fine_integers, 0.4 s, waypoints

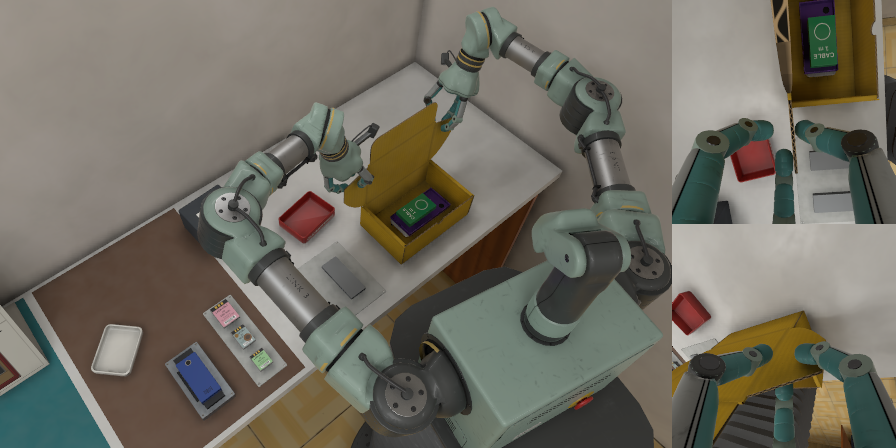R 618 -262 194, -7 33 -94, -66 -72 -20, 26, tips 0 -21 147, 18 10 147, -18 11 146. L 554 15 194, 8 -33 -94, -80 -58 13, 25, tips 0 21 147, 17 -10 146, -18 -10 146. Base. Camera -135 411 1195, 50 -26 -83, -45 -89 0
61825,-26236,19430,-26555,9948,2694,2566,0,-2095,14652,1806,996,14663,-1793,1079,14638,55442,1511,19426,25579,-12772,3229,2471,0,2054,14687,1735,-999,14637,-1779,-1019,14627,0,0,0

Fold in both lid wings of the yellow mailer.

59662,-26535,19451,-22012,17401,1594,2536,0,-2113,14659,1872,1022,14694,-1875,1028,14693,53387,857,19445,28786,-4501,4128,2484,0,2065,14688,1764,-1020,14650,-1809,-1039,14640,-3,14,4
